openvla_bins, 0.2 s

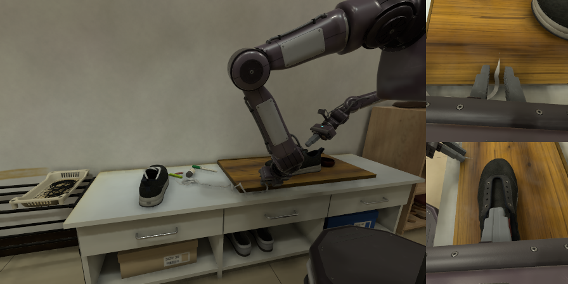R 471 10 1000, -76 65 -3, -25 -25 94, 0. L 224 169 854, -14 50 86, 99 -2 17, 21. Base. Camera 808, 2 -97 -25

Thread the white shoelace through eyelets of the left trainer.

128 128 128 128 128 128 0 128 128 128 127 127 128 41 128 128 128
